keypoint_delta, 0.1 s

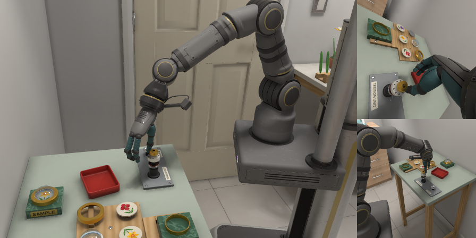R -74 461 707, 0 100 0, -56 0 -83, 39, tips 10 11 105, 17 63 105, 3 63 105. Base. Camera 1368, 2 45 89, 100 -4 0

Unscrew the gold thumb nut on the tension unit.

R514500487497500495504500505t501506500i500500500m500500500 B500500500
